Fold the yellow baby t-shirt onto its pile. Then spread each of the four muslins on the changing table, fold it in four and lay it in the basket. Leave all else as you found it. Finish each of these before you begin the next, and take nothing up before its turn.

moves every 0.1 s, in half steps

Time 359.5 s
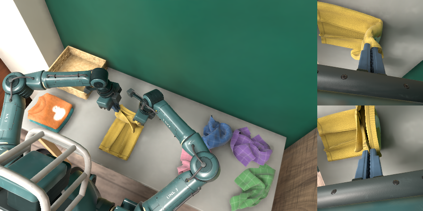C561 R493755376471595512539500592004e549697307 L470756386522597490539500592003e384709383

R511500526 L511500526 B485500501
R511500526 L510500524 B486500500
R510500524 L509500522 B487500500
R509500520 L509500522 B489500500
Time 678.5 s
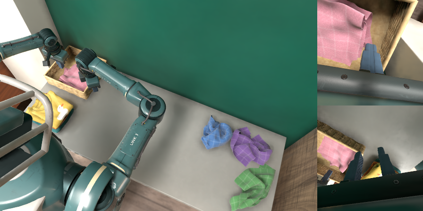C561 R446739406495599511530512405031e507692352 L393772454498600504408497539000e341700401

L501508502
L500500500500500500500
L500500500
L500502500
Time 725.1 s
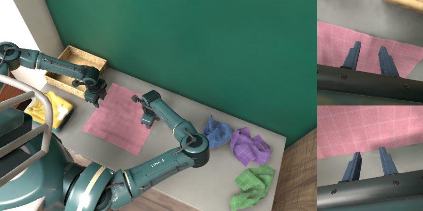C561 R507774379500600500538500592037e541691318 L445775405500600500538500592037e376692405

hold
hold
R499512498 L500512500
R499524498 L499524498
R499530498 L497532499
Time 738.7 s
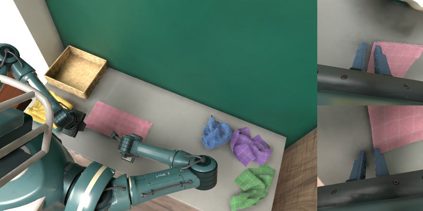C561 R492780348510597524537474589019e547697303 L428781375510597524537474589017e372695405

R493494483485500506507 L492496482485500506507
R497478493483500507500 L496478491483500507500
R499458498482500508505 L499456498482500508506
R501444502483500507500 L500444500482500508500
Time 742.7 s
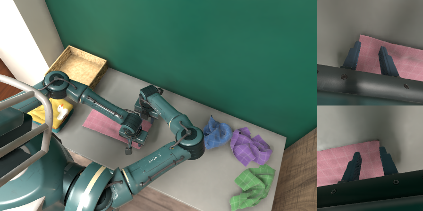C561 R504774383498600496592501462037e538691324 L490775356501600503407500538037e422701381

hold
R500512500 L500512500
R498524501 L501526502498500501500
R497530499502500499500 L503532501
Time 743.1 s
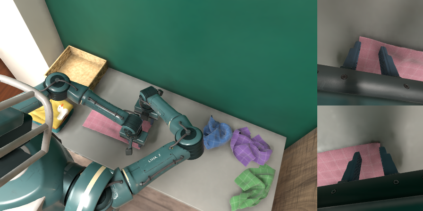C561 R503777383498600496592501462037e537692325 L490779356501600502407500538037e422703380

R497530499 L503532501498500501500
R497530499 L501530502496500502500
R497528499 L502528504
R499518498 L501518502
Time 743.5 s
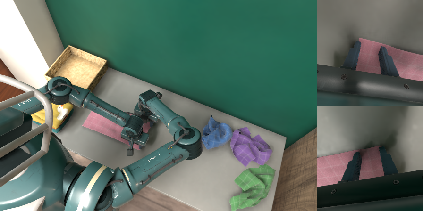C561 R503782383498600497592501462037e537695326 L490784356500600500407500538037e423707379

R499510498
R499510498500500500500
hold
hold
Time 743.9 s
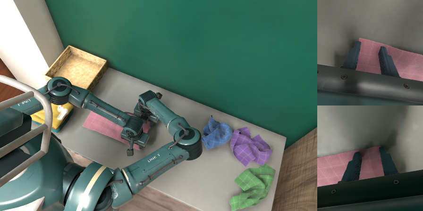C561 R503782383498600498592501462037e537695325 L490784356500600500407500538037e423707379

R499510498497500499493 L498508501498500501493
R497510499497500499490 L498508501498500501490
R497510499498500501490 L496508502500500500490
R499510498498500501490 L494508502500500500490
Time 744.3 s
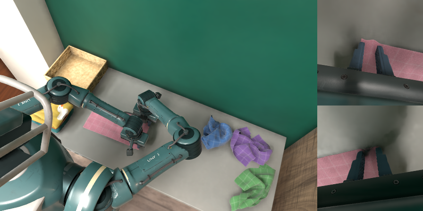C561 R502782384498600498592501462020e536695326 L490784356501600500407500538019e422708379

R499510498
R498510501497500499495 L494508502499500503494
hold
R499510498500500500496 L494508502500500500496
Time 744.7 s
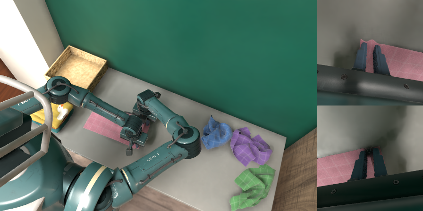C561 R501782384498600497592500462011e536696327 L490784356500600500407500538011e422707380

R499510498500500500500
R500510500498500501497 L495510504499500503497
L494510502499500503500
R499512498499500498497 L496510502501500502497
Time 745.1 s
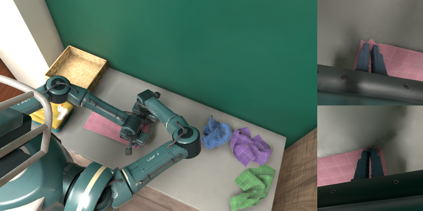C561 R501782384498600497593501462003e536696327 L489784357501600500407501538003e421707380

L494510502
R500512500498500501500
hold
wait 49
R497512499 L494510502
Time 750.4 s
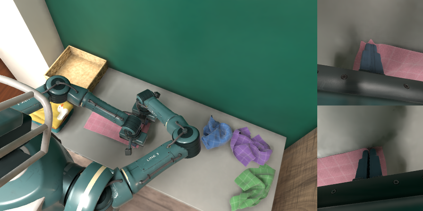C561 R501782384499600497593500462002e536696327 L489784357501600501408500538000e421707380

hold
hold
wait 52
R500500500 L496498500
R500492500500500500510 L497486499499500503507e501486502
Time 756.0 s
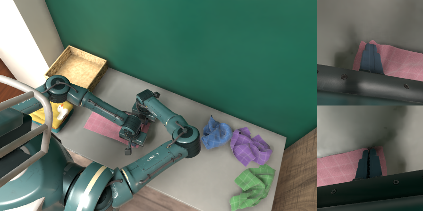C561 R501782384499600497593500462002e536695327 L488784357500600501408500538000e421707381

R503488501500500500505 L502478499e501482502
R502488499500500500511 L502478499500500500515e503486501
R504494498 L502482499e503490501
R504496498500500500526 L502486499500500500525e501490502
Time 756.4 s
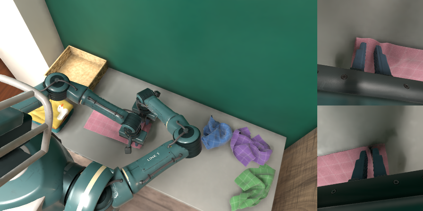C561 R501780384499600497593500462017e536694326 L489780357500600500407500538018e421704381

R506496498 L503490497
R506498498 L503494497
R504500498
L500500500
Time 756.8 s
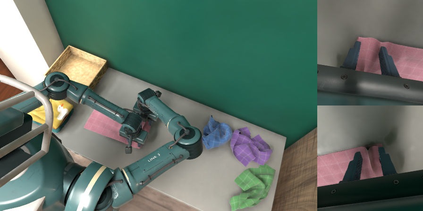C561 R502780383499600497593500462034e537694326 L489778356500600500408500538038e422703381

L500500500
hold
R500502500500500500503
R500506500 L502508499
R500510500 L501518497
R501510502 L500522496
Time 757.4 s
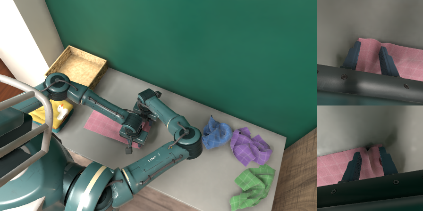C561 R502781383499600497593500462037e537695326 L489780356500600500408500538038e422704381

R501510502 L501522497
R503512501 L503522497
R503512501500500500503 L503520497
hold
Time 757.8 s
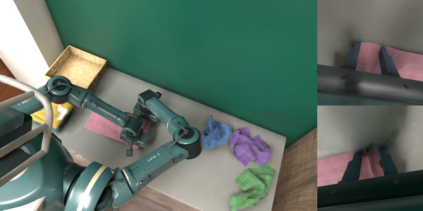C561 R503782384499600497593500462038e536696326 L490784355500600500408500538038e423707379

L500504500
hold
hold
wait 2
R498506501498500501490 L498504501500500500492
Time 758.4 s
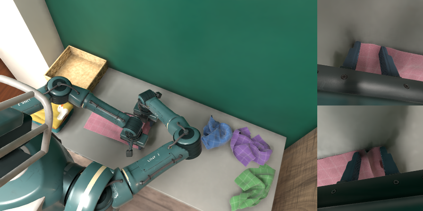C561 R503782384498600497593501462039e536696326 L490784355500600500408500538038e423707379

R496506502498500501490 L496504502500500500490
R496506500499500498490 L494504502498500501490
R497506499499500498490 L495504504498500501490
R497506499 L495504504
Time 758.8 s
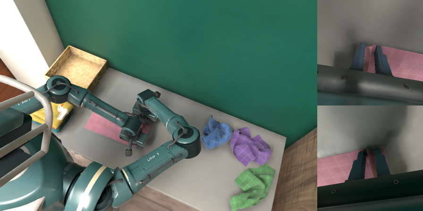C561 R501782384498600497593501462020e536696327 L489784356500600500408500538019e422707380

R498506501500500500493 L494504502500500500494
R498506501
R498506501497500499496 L496504502501500502496
R496506502 L496504502
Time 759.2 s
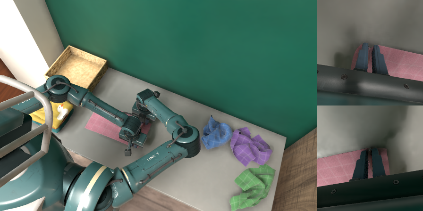C561 R501782385499600497593500462010e535696327 L488784356500600500408500538009e421707380

R498506501500500500497 L496504502500500500497
R497506499 L496504502
R497506499500502500503 L496504502498500501504
hold
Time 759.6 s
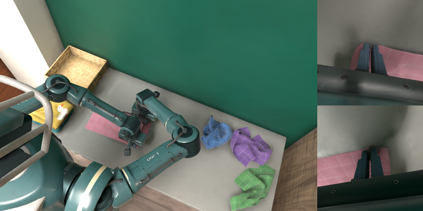C561 R500782385499600498592500462006e535696327 L488784356501600500408501538006e421707381

R498506501
hold
R498506501498498501497 L498504501501500502497
L496504502
R497506499
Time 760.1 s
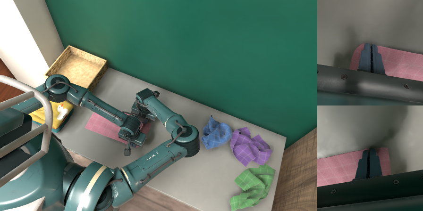C561 R500782385498600497593500462003e535696328 L488784356500600500408500538002e421707381

R497506499500500500505 L497504499498500501505
hold
hold
R500506500500500500495 L498504501501500502495
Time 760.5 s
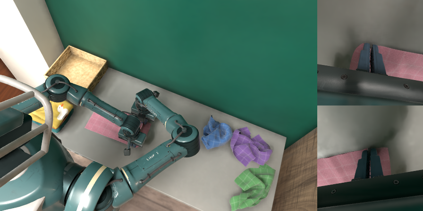C561 R500782385499600497593500462005e535696328 L488784356500600500407500538004e421707381

hold
R497506499
hold
hold
R500506500498500501500
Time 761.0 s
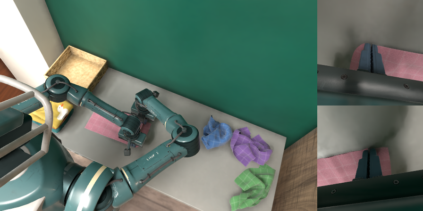C561 R500782385499600498593500462003e535696328 L488784356500600500407500538002e421707381

hold
hold
L496504500
hold
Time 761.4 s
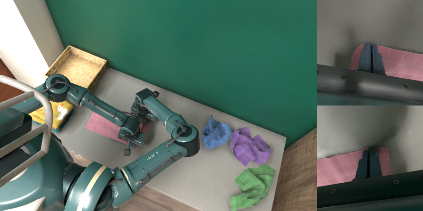C561 R500782385498600497592500462003e535696328 L487784356500600501407500538002e421707381

L498504501
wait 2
R500504500 L498502501
R500502500500500500510 L500500500498500501510
R500502500500500500505 L502500499498500501505
R501502497500500500506 L504500498500500500507
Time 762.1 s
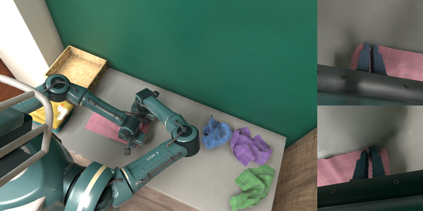C561 R500782385499600497592500462005e535696328 L488784356500600500407500538004e421707381

R505502496 L505500496
R509502496500500500517 L507500497500500500513
R511502495 L509500496
R511502495500500500511 L511500495500500500509
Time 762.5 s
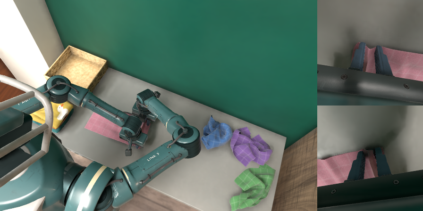C561 R501782384498600497593500462022e536696327 L489784356500600500407500538020e422707380

R511502495 L509500496
R509502496500500500505 L507500497500500500506
R507502497 L506500498
R504498498 L506498498
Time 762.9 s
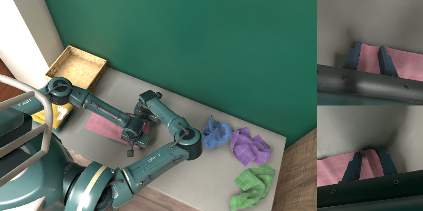C561 R503782383498600497592501462036e537696325 L491784355500600500407500538034e423707378

R502482499 L502480499
R498462501e504474498 L498460501502500499504
R496450502 L493448503504500498500
R491448504 L489446505e492462517
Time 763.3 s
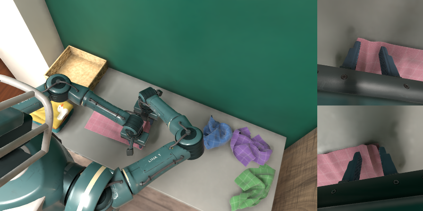C561 R503776383499600497593500462036e537691324 L490777355501600501407500538038e423703380

R474462511 L474460511e482468525
R454478520 L458478518e465478536
R438488528 L442490527e453486544
R429492532 L433492531e440488549
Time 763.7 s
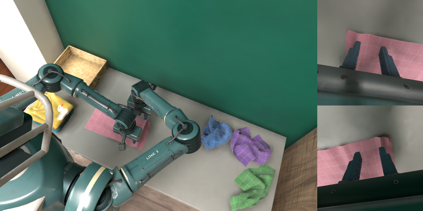C561 R494769387499600497593500462036e534689330 L482770359501600502407500538038e416697388

R428502530 L430502530e441488545
R436510527 L435512525e448498535
R439518526 L439522526e450502530
R447524523 L443528524
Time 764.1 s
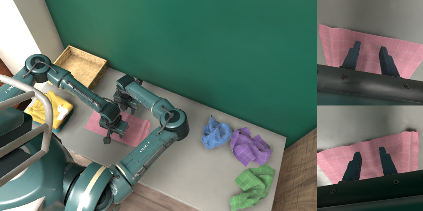C561 R480771393498600497593500462036e524691340 L468772364501600501407500538038e403696396

R469518513 L465518515
R489506505
R500500500 L500502500
hold
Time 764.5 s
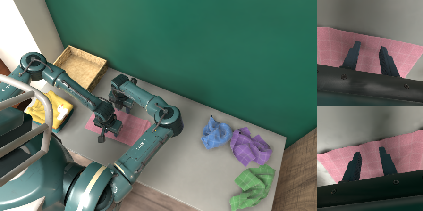C561 R475773395498600497592500462036e521692343 L463775366501600501407500538038e399697398

hold
hold
L501512497
L503524497
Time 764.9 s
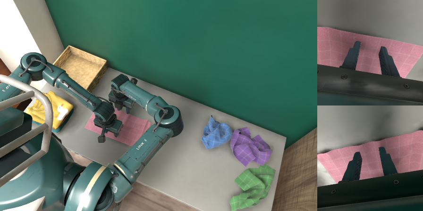C561 R475773395498600497592500462036e521692343 L463776366501600501407500538038e400698398

L503530497498500501500
L502530495
L502530495
L502528495
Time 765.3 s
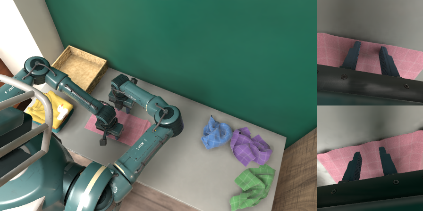C561 R475773395498600497593500462036e521692343 L464783365500600501408500538038e401702397

L501516497498500501500
hold
L500504500
hold
L500504500500500500490
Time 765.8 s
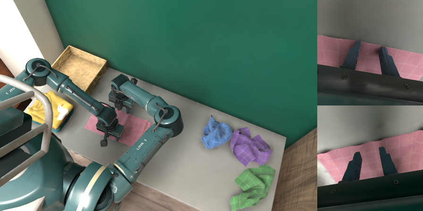C561 R475773395498600497592500462036e521692343 L464784365500600500407500538038e401703396

L500504500500500500490
hold
hold
L500504500500500500493
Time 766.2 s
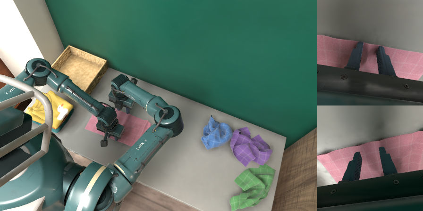C561 R475773395498600497592500462036e521692343 L464784365500600500407500538029e401703396

hold
L500504500500500500494
hold
L498504501500500500494
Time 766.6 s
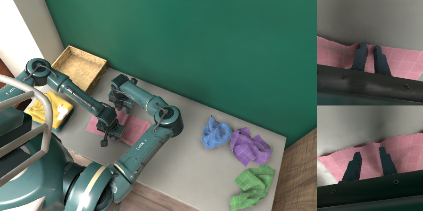C561 R475773395498600497593500462036e521692343 L464784365500600500407500538017e402703396

hold
hold
L500504500498500501497
L500504500498500501497
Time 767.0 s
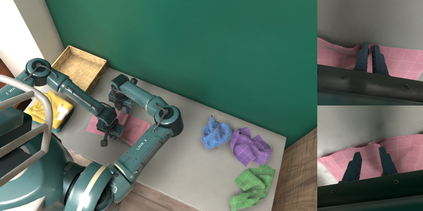C561 R475773395498600497593500462036e521692343 L464784365500600500407500538010e401703396

hold
hold
L497504499500500500496
hold
L500504500
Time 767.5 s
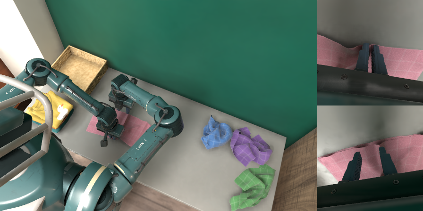C561 R475773395498600497593500462036e521692343 L464784365500600500407500538008e401703396

hold
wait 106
L497486499
L497470499
L499460498
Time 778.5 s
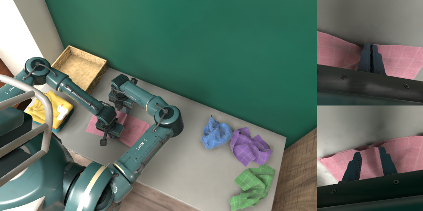C561 R475773395498600497592500462036e521692343 L464781365500600500407500538003e401702397

L499458498500500500495e496470506
L499458498
L499462498
L499476498
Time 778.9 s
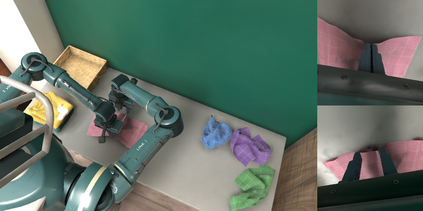C561 R475773395498600497593500462036e522693343 L464772364500600500407500538002e400696398

hold
hold
hold
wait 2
R498512496498500501504
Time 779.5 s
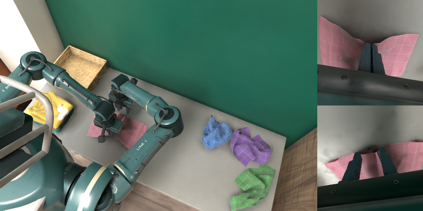C561 R475773395498600497592500462036e522693343 L464771364500600500407500538002e400696398

R494526492498500501505
R493530490
R493528490
R493530490498500501500
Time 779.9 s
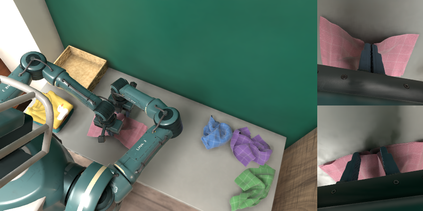C561 R474779393498600496592500462041e521696343 L464771364500600500407500538002e400696398

R494528492
R496516495
hold
R499504498
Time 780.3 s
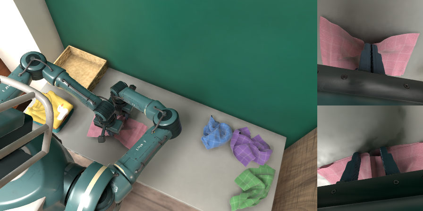C561 R474783392498600496592500462041e521698343 L464771364500600500407500538002e400696398

hold
R499504498500500500490
R499504498500500500490
R499504498498500501496
R502504499498500501503
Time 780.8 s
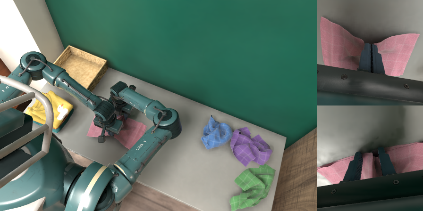C561 R473783392497600496592501462033e521698343 L463771364500600500407500538002e400696398

hold
hold
R500504500499500498490
R499504498499500498490
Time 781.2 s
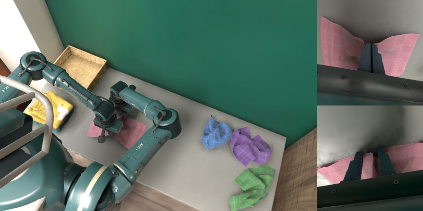C561 R473783392498600495592500462027e520698344 L463771364500600500407500538002e400696398

R501504497
R504504498500500500500
hold
hold
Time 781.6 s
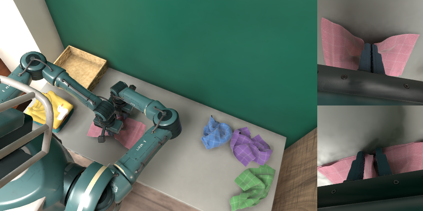C561 R473783392498600495592500462024e521698343 L463771364500600500407500538002e400696398

R502504499500500500494
hold
hold
hold
R501504497499500498494
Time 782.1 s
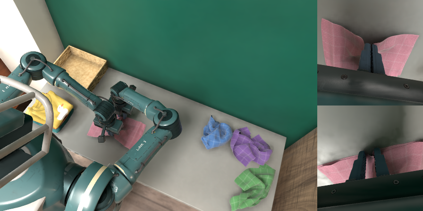C561 R473783392497600496592501462019e521698343 L463771364500600500407500538002e400696398

hold
hold
R499504498500500500496
hold
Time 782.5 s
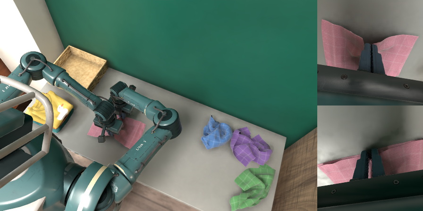C561 R473782392498600496592500462008e521698343 L463771364500600500407500538002e400696398

R502504499
R502504499498500501497
hold
R501504497500500500504
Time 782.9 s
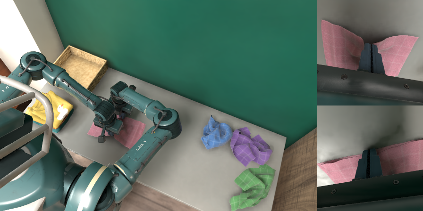C561 R473782392498600495592500462004e521698343 L463771364500600500407500538002e400696398

hold
R502504499500500500497
hold
hold
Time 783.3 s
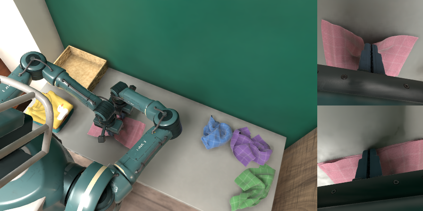C561 R473783392498600496593501462003e521698343 L463771364500600500407500538002e400696398

hold
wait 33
R502482499 L500492500
R504460498 L499484498
R504448500 L497478499
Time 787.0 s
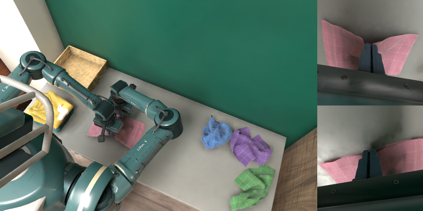C561 R474779392498600496593501462003e522696342 L463770364500600500407500538002e400695398

R503448501 L497474499
R501450502 L498472501
R501450502 L498470501
R503450501 L496468502
